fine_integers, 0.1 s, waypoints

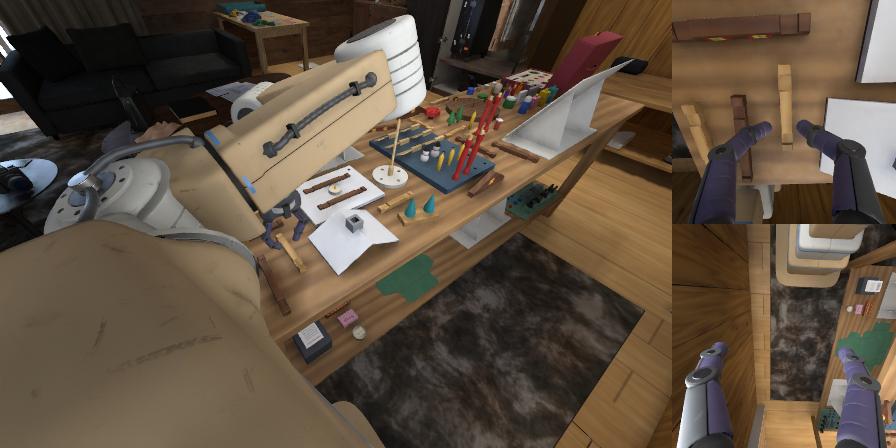R 367 -177 304, 0 0 -100, 0 100 0, 126, tips 0 -74 146, 0 74 147. L 216 479 59, -1 0 -100, 100 -1 -1, 28, tips 0 23 146, 0 -22 147. Base. Head 55 45. Camera 73 68 536, 40 58 -71, 82 -57 0
36714,-17742,30418,-12,-31389,3,12610,0,-7440,14611,0,7364,14674,21640,47912,5907,-22302,-22069,56,2841,0,2293,14613,0,-2208,14663,0,0,0,9610,7863

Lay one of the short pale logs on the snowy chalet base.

36730,-17721,30402,-12,-31388,-18,12610,0,-7436,14613,0,7361,14675,21646,47919,3909,-22304,-22069,62,2926,0,2324,14621,0,-2208,14682,-92,-8,0,9474,7851
